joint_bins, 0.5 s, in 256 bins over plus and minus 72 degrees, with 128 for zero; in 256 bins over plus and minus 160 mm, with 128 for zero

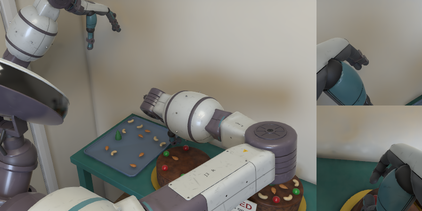R joints 123 26 -100 103 54 -95 115, 780 -28 940, 6 1 -100, 80 -59 4, 14, tips 24 34 133, 26 83 135, 9 54 92. L joints 103 47 -27 101 56 -98 22, 789 343 1291, 22 -1 -97, -97 12 -22, 119, tips 22 14 152, 30 -130 154, 6 -130 154. Torso joints 405. Camera -131 -520 1726, 71 48 -52, 55 -84 -2

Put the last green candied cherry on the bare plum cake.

120 107 131 99 127 119 155 30 128 128 128 128 128 128 128 128 128 128 128 128 128 128 128 128 255 128 128 128 128 128 128 128 128 128 128
